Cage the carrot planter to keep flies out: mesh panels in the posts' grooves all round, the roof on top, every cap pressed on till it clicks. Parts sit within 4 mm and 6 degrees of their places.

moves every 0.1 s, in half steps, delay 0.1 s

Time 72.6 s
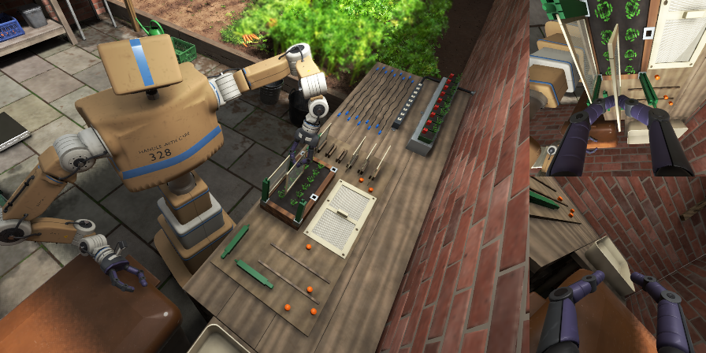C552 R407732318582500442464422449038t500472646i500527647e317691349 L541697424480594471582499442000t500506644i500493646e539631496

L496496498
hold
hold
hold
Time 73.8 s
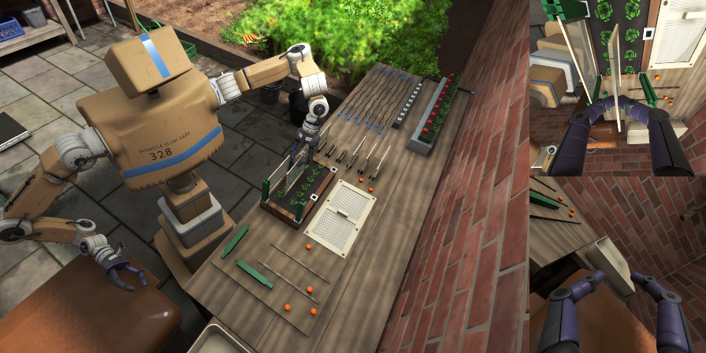C552 R407732318582500442464422449038t500472646i500527647e317691349 L541697424480594472581499442000t500506644i500493646e539631496

E561491
hold
hold
Li500548454
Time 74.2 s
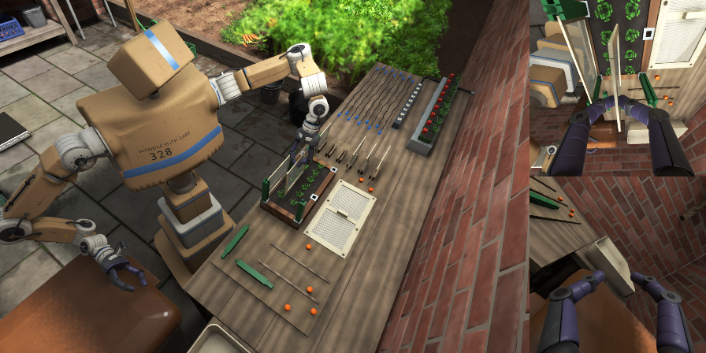C552 R407732318582500442464422449038t500472646i500527647e317691349 L541697424480594472581499442000t500506644i500493646e539631496

Lt500467475i500547454
Li500548453
Lt500468475i500547453
L498496501t500467475i500548454
L496492495502492499500i500547454
L494486490504484500500i500549454
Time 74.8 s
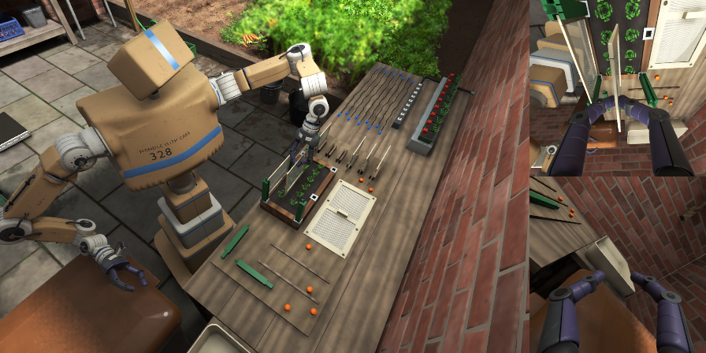C552 R407732318582500442464422449038t500472646i500527647e317691349 L541697423481594472583500444000t500506644i500493646e539631495

L489474479507468501500e493472477
L485464469511452500500e488458466
L480458463510440498500e485456459
L477454460508434499500e480450456
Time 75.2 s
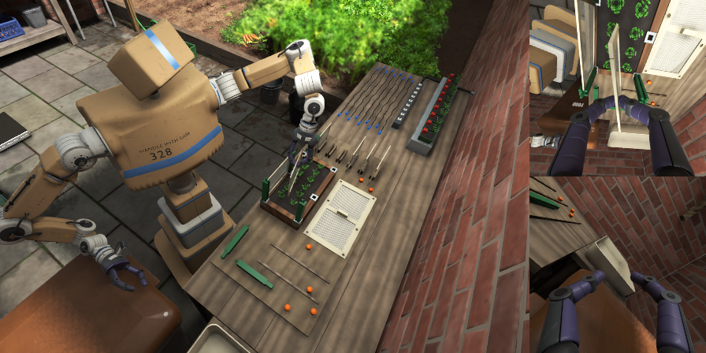C552 R407732318582500442464422449038t500472646i500527647e317691349 L539691417490596474596502472000t500506644i500494646e537624489

L476454462506430500500e473448457
L475456465504428498500e467446457
L477462471501428497500e469454461
L476464473497428497500e468456464
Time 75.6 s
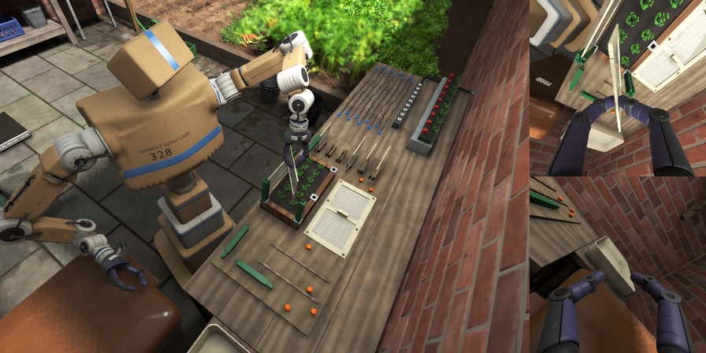C552 R407732318582500442464422449038t500472646i500527647e317691349 L534682409505597476597501524000t500506644i500494646e531613481

L477468477493428499500e467460468
L479474481490430498500e469468467
L480482484490436498500e476478469
L484490487488444498500e476480473
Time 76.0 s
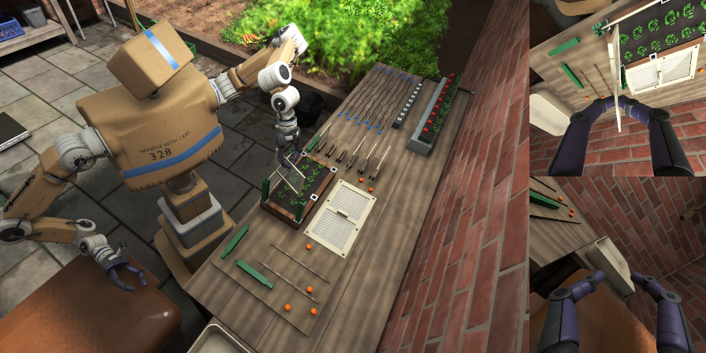C552 R407732318582500442464422449038t500472646i500527647e317691349 L530677404519595476574502567000t500506644i500494646e524606474

L491500493491462499500e482484482
L496506500493478499500e489490489
L497504503496490500500
hold
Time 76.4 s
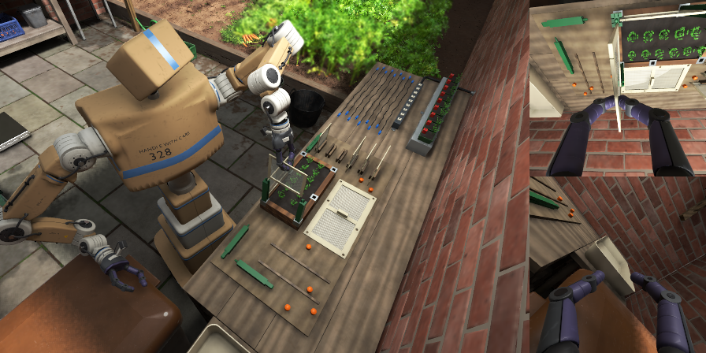C552 R407732317582500442464422449038t500472646i500527647e317691350 L529678403525594476559505580000t500506644i500494646e522603472

L501498502
L501498502
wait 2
L500498504
L500498506
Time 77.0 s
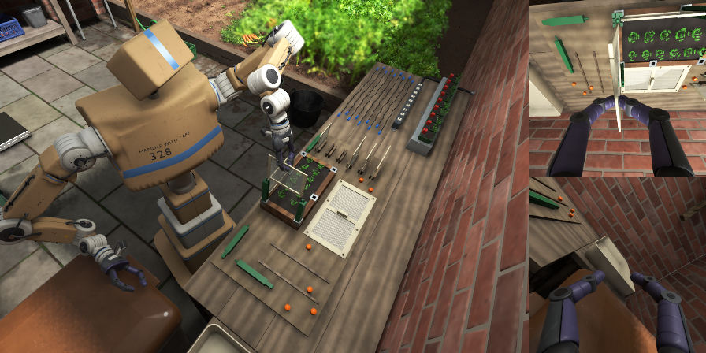C552 R407732317582500442464422449038t500472646i500527647e317691350 L529678403525594476559505580000t500506644i500494646e522603472

hold
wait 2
L501498502
L504498500501498502500
L504500500
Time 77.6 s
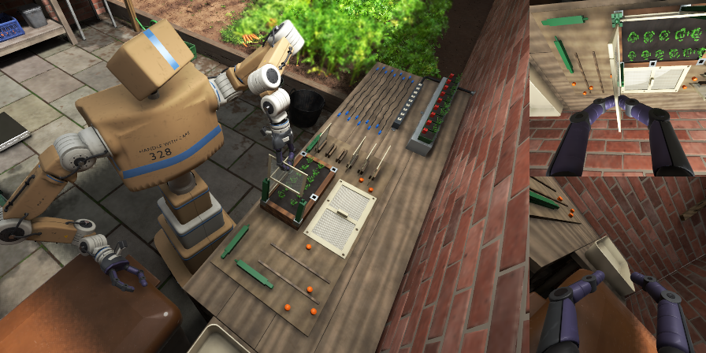C552 R407732317582500442464422449038t500472646i500527647e317691350 L529678403525594476559505580000t500506644i500494646e522603472

L503504501
L501508502
L499508503
L500508504
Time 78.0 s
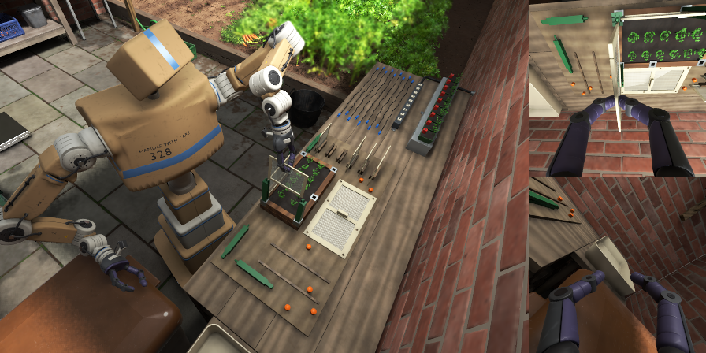C552 R407732317582500442464422449038t500472646i500527647e317691350 L530679403524594477559505581000t500506644i500494646e523604472

L500508504
L499508503
L499508503
L499508503
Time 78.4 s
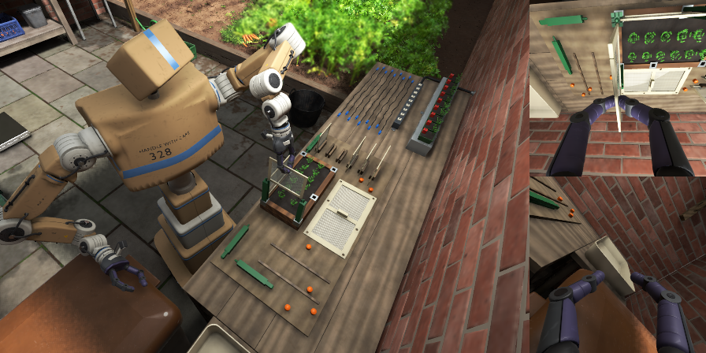C552 R407732317582500442464422449038t500472646i500527647e317691350 L529681403524594477558505581000t500506644i500494646e523605471

L500508504
L500508504
L502508504
L501508502
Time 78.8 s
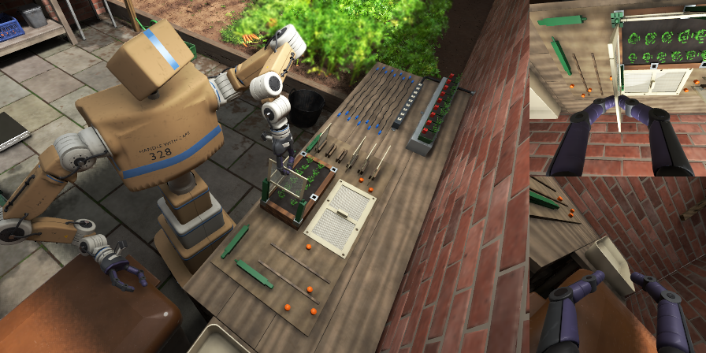C552 R407732317582500442464422449038t500472646i500527647e317691350 L529684403524594477559505581000t500506644i500494646e524606471

L499508503
L499508503
L500506504
L500504504
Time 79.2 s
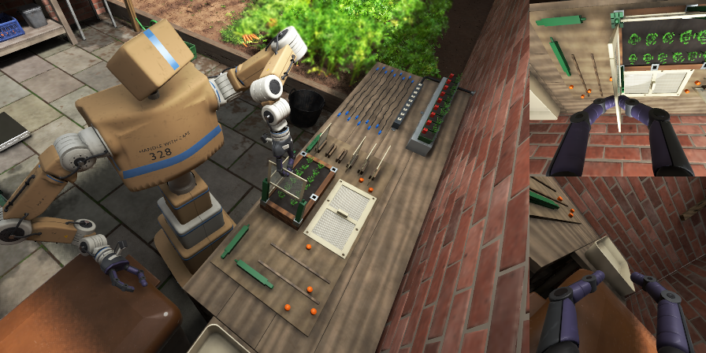C552 R407732317582500442464422449038t500472646i500527647e317691350 L529686403524594477559505581000t500506644i500494646e525607470

hold
hold
hold
L501510502
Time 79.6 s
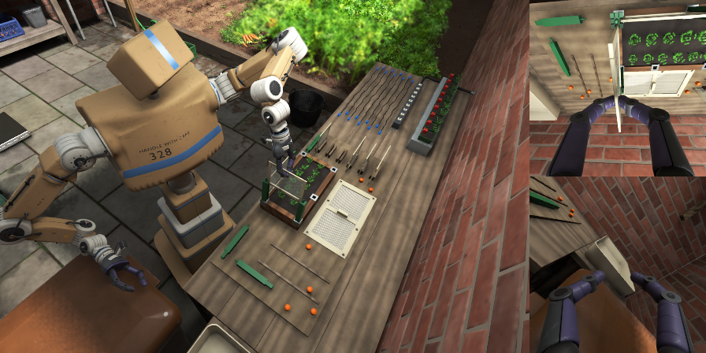C552 R407732317582500442464422449038t500472646i500527647e317691350 L529686403524594477558505581000t500506644i500494646e525607470

L501526502
L500546504
L500562504e515526483
L499570503e517530478
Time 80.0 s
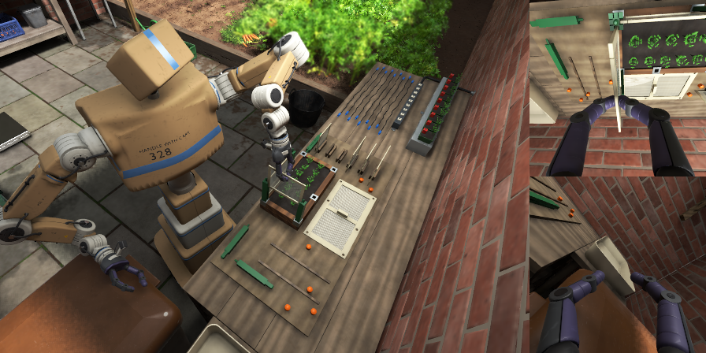C552 R407732317582500442464422449038t500472646i500527647e317691349 L530696403524594477558505581000t500506644i500494646e528611467

L499572503e518534475
L499568503
L500566504
L499550503
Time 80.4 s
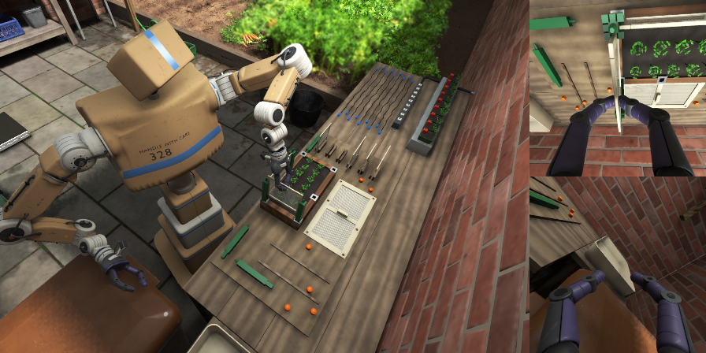C552 R407732317582500442464422449038t500472646i500527647e317691349 L529709403524594477558505581000t500506644i500494646e530617463

L500534504
L500522504e513528495
L499516503t500474484i500541468e514528498
Lt500490496i500517492
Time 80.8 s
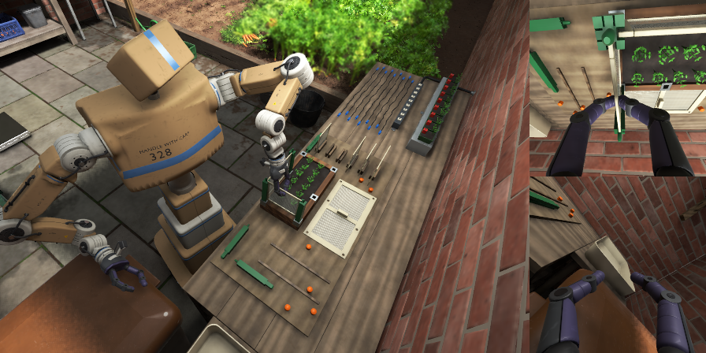C552 R407732318582500442464422449038t500472646i500527647e317691349 L529717403524594477559505581000t500507644i500493646e534624460

L501500502t500501500i500499500
Lt500503500i500497500
Lt500505499i500496499
Lt500511500i500489500
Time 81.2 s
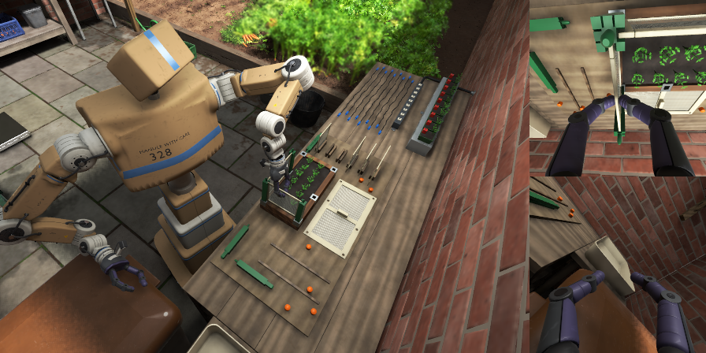C552 R407732317582500442464422449038t500472646i500527647e317691349 L530718403524594477558505581003t500510645i500490646e534625460

Lt500511501
Lt500506501i500492500
Li500497500
hold
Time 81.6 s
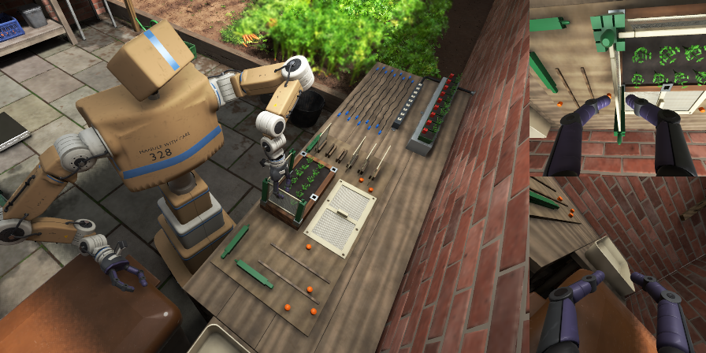C552 R407732317582500442464422449038t500472646i500527647e317691349 L530718403524594477558505581022t500519646i500481646e534625460

hold
hold
L499480503
L499464503
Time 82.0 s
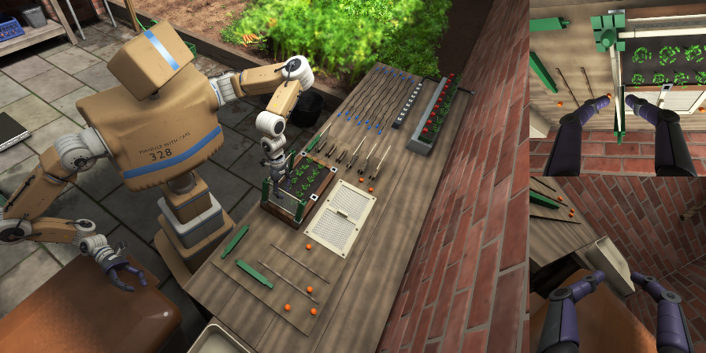C552 R407732317582500442464422449038t500472646i500527647e317691349 L529716403524594477558505581022t500519646i500481646e534624461

L499454503
L499458503
L502474504
L502490504
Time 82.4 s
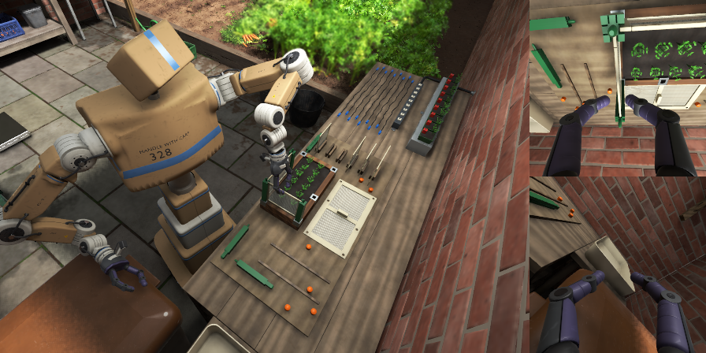C552 R407732318582500442464422449038t500472646i500527647e317691349 L529709403524594476559505581022t500519646i500481646e533620463

hold
hold
L499496503
R499488503e495492509 L499488503e511508500
R499472503e490478517 L499474503e520512500
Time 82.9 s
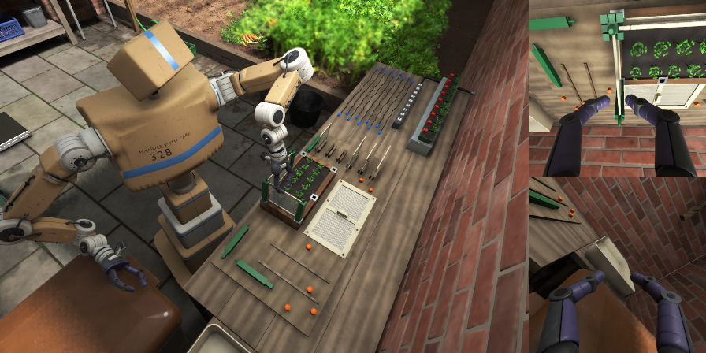C552 R407732317582500442464422449038t500472646i500527647e316690350 L529708403524594477559505581022t500519646i500481646e533620464

R501456502e487464521 L501460502e523508499
R502448504e486458519 L501450502e519500499
R499444503e487454516 L501444502e514492498
R499446503e488456514 L499446503e510486498
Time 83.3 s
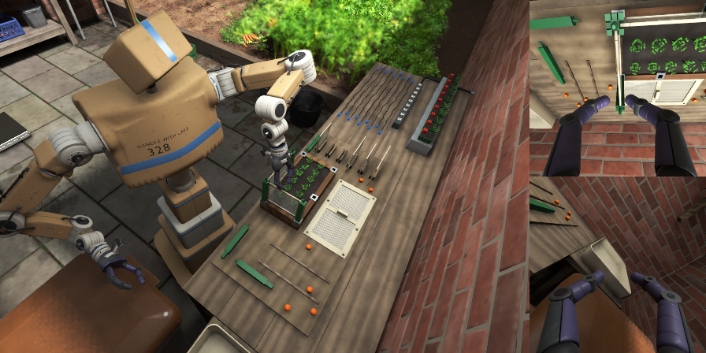C552 R407722317582500442464422449038t500472646i500527647e313682354 L530699403524594476559505581022t500519646i500481646e537620464

R499454503e492462512 L499456503e507482497
R499460503e495466513 L499460503e506476498
R499460503e494466516 L500462504e502468499
R499462503e493470520 L500464504e502464499
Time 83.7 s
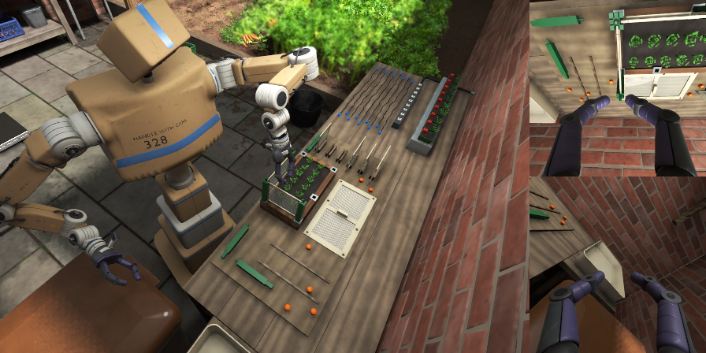C552 R407714318582500442464422449038t500472646i500527647e312675356 L529691403524594477558505581022t500519646i500481646e538617463

R500474504e495478524 L499474503e501470497
R501488502e498494520
hold
hold
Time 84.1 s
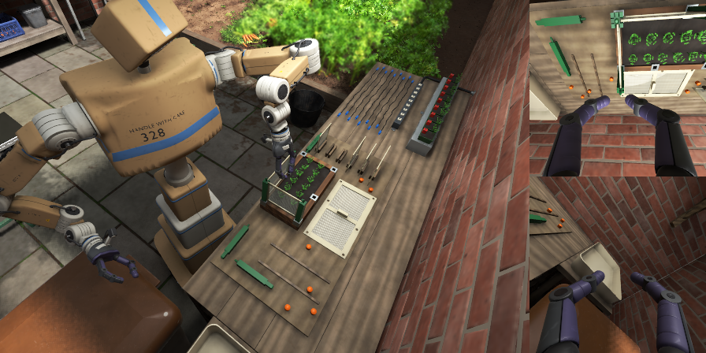C552 R407710317582500442464422449038t500472646i500527647e311671361 L529686403524594477558505581022t500519646i500481646e538611463

hold
hold
L491506499500508500500t500508500i500492500e499498498
L482520492500518500500e497498493
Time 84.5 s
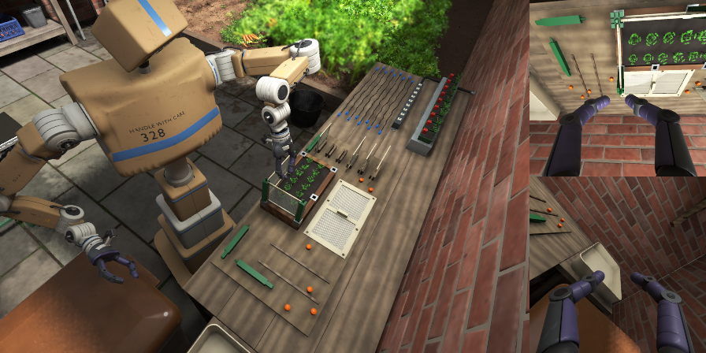C552 R407709317582500442464422449038t500472646i500527647e310671361 L529686402524594477559505581022t500519646i500481646e538611463

R499496503 L466540482502534499500e501520482
L452558472502550499500
L438574465504562498500
L433584463504568498500
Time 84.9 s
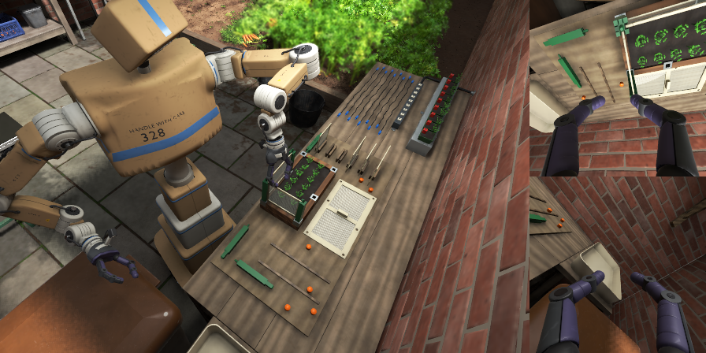C552 R407709317582500442464422449038t500472646i500527647e310671361 L521697397517595472580503560037t500527646i500473646e538618456

L429588460504572498500
L427592459502574499500
L429592460502572499500e480562452
Re500500500 L429592460502572499500e470556448
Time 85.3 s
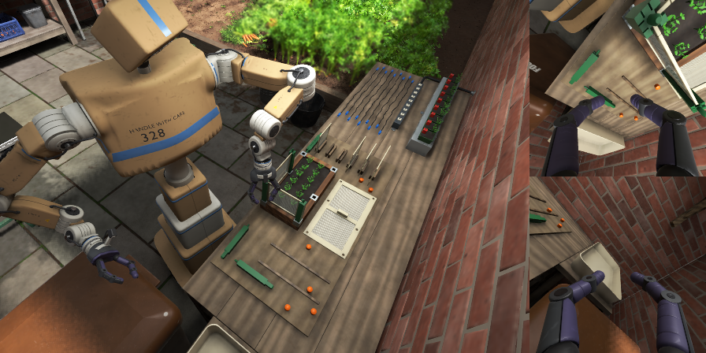C552 R407709317582500442464422449038t500472646i500527647e310671361 L506716388503595470599501513037t500527646i500473646e534631446

L429594460504572498500
L432594461504568498500
L440588464502562499500
L449578471500552500500
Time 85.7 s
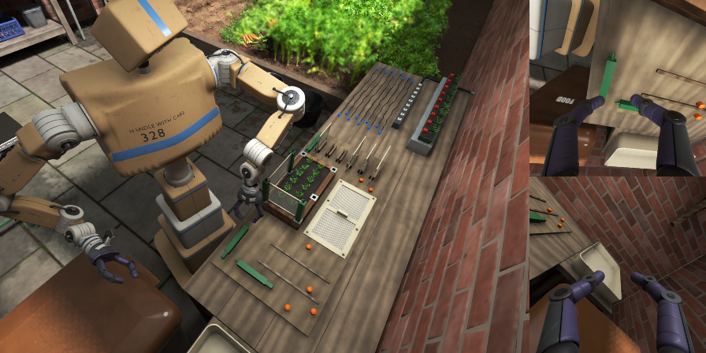C552 R407709317582500442464422449038t500472646i500527647e310671361 L491737379490596476593500463037t500527646i500473646e524643434

L466560482500536500500
L484536492500518500500
L495516498
hold
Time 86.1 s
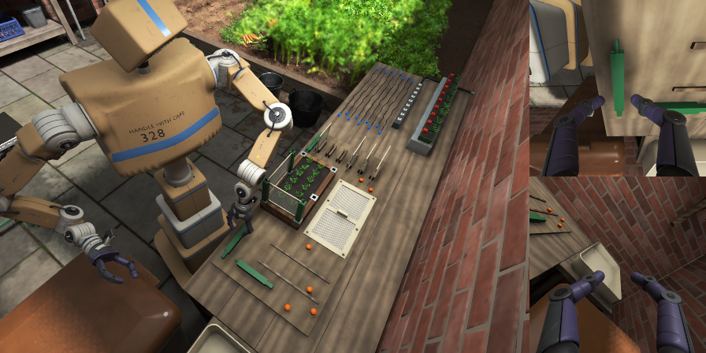C552 R407709317582500442464422449038t500472646i500527647e310671361 L484748376485597479582501443037t500527646i500473646e518649429

hold
hold
L499508503
L501518502497500499500
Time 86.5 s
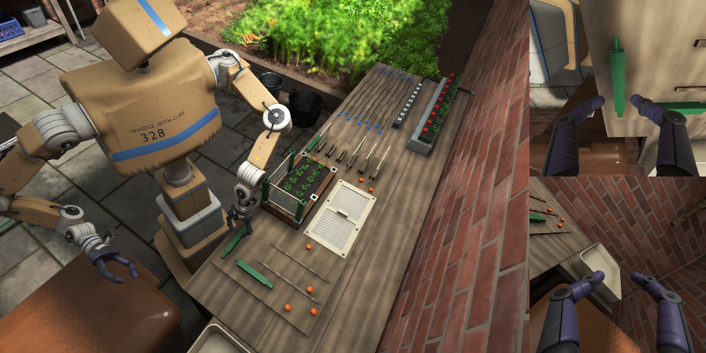C552 R407709317582500442464422449038t500472646i500527647e310671361 L484749375485597479583501444037t500527646i500473646e518649429

L501532502
L502538499499500498500
L501536502
L501530502t500495500i500505500
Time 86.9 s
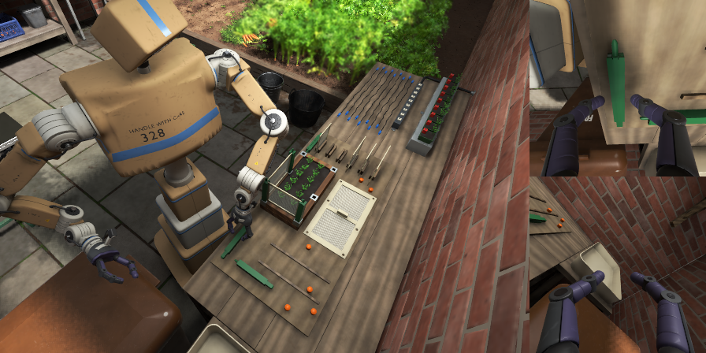C552 R407709317582500442464422449038t500472646i500527647e310671361 L485757375486597479582500443037t500527646i500473646e515655429

L499522503t500489500i500511500
L499518503t500489500i500511500
Lt500493500
Lt500491497i500515495
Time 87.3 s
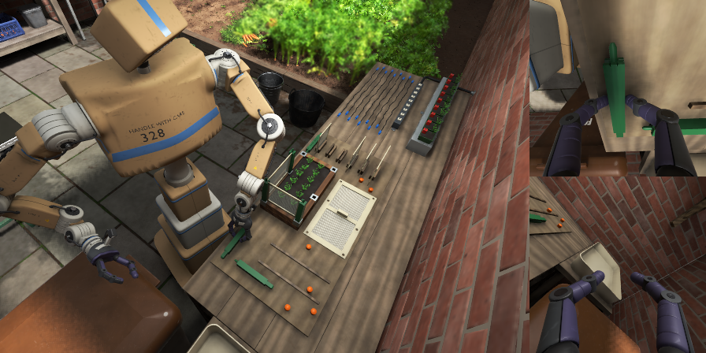C552 R407709317582500442464422449038t500472646i500527647e310671361 L484761375486597479582500443019t500517646i500482647e513658429

L502500504t500477488i500534481
Lt500465478i500548464
Lt500469482i500543471
Lt500476487i500536479
Lt500482492i500529486
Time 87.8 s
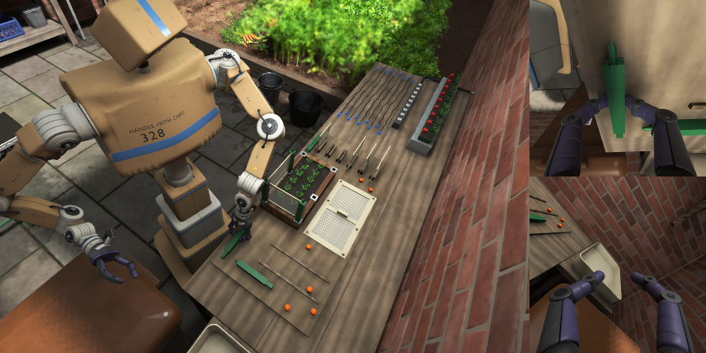C552 R407709317582500442464422449038t500472646i500527647e310671361 L485761375486597479582500443015t500515645i500484645e513658429

Lt500479489i500533482
L502496504t500473485i500540475
L501484502t500470482i500544470
L500468504t500474486i500538477
L498454516t500480491i500531484e520466502
L500448537502500499500t500485493i500525488
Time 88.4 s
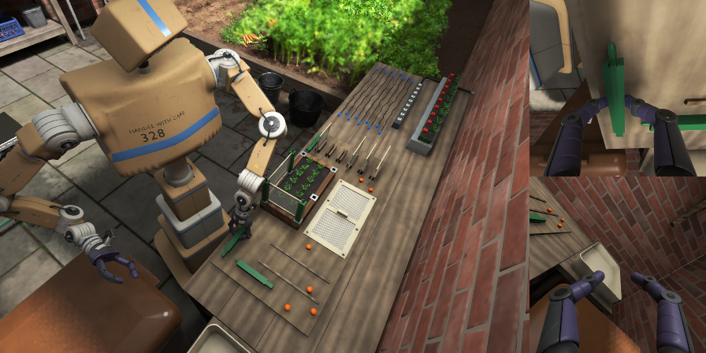C552 R407709317582500442464422449038t500472646i500527647e310671361 L485757375486597478583500444014t500515644i500484645e515656429

L500462574503500497500t500481491i500530484
L495480608503500497500t500476488i500535480
L491488629t500473485i500540475
L487486629t500469482i500544470e545498557
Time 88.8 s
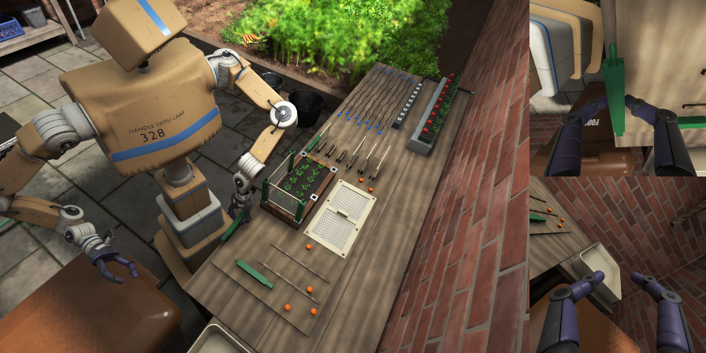C552 R407709317582500442464422449038t500472646i500527647e310671361 L484751396488597480583498444014t500515645i500484645e527650439

L480482619499500503500t500467478i500547464e539494553
L479478604t500465477i500549462
L482480577498500505500
L489486546t500466478
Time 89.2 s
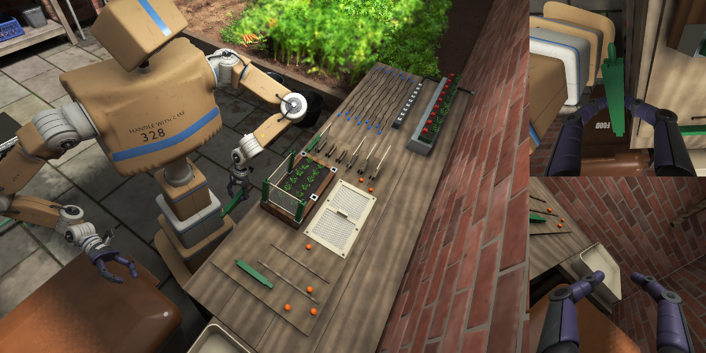C552 R407709317582500442464422449038t500472646i500527647e310671361 L480747417487597478583499444014t500514644i500484645e534650450

L494492522
hold
hold
hold
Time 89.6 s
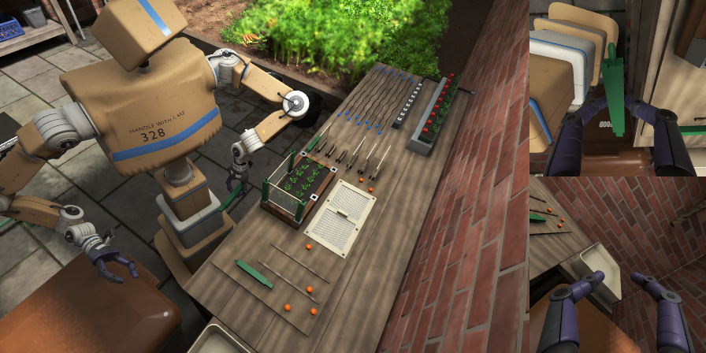C552 R407709317582500442464422449038t500472646i500527647e310671361 L479746420486597478583500444014t500514644i500484645e535650451

hold
B501507505
B501520514
L505498507 B502535524
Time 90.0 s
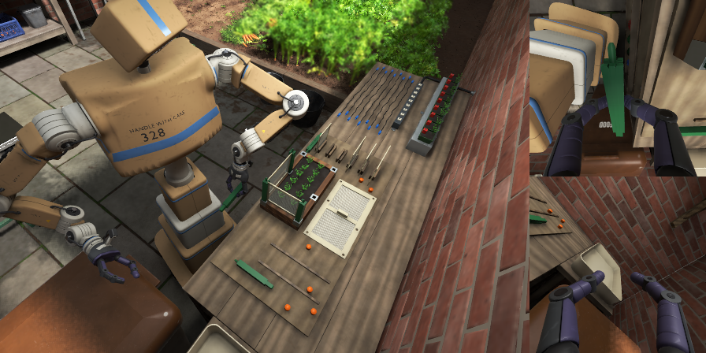C552 R411710318583500444465422448038t500472646i500527647e315671361 L482746422487597479584499445014t500514644i500484645e538650455

B502547533
B503555539
B503560543
B503562544
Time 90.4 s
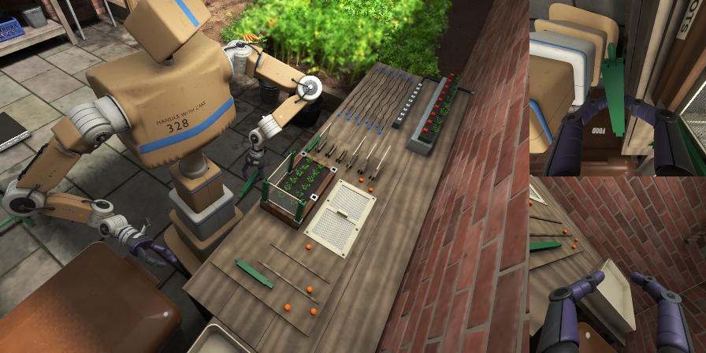C552 R443709334588500453471422445038t500472646i500527647e341671364 L502746445488597477589500455014t500514644i500484645e553650483

B502559542
B502553538
B502543531
B502531522
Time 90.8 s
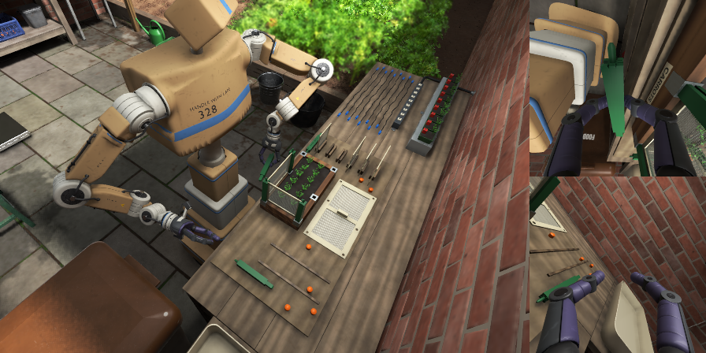C552 R470709350593500462477422442038t500472646i500527647e363671369 L517746466491597475593500464014t500514644i500484645e563650506

B501516512
hold
hold
hold
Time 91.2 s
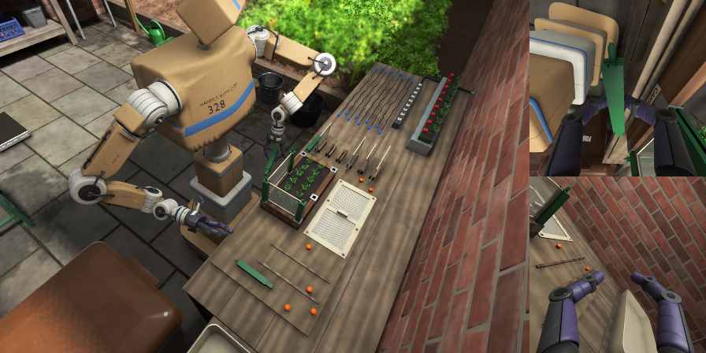C552 R477709355594500465478422442038t500472646i500527647e373671372 L521746473492597475594500467014t500514644i500484645e567650517

hold
L503496506
L501484504
L498466502
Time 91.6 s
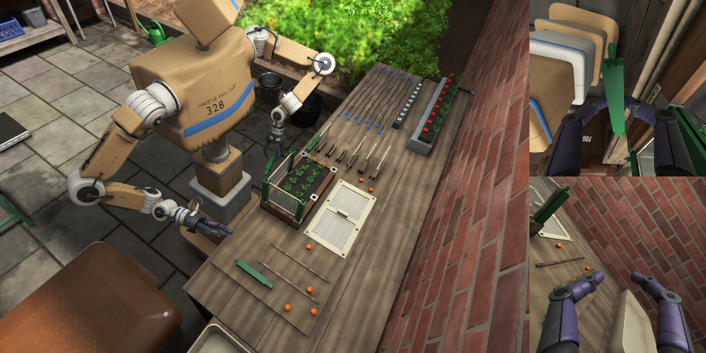C552 R477709355594500465479422442038t500472646i500527647e373671372 L521745473492597475594500467014t500514644i500484645e567649517

L500434502500496502500
L504406501501492506500
L509384505504482512500
L513374506507470519500e507390539
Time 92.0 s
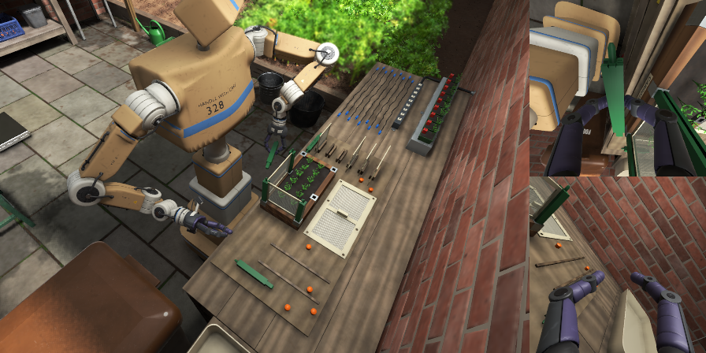C552 R477709355594500465478422442038t500472646i500527647e373671372 L522727473489596475596504474014t500514644i500484645e569634518

L519382509508458527500e501400566
L526392511511448535500e496422587
L528412510512440541500e493454596
L530432510512440541500
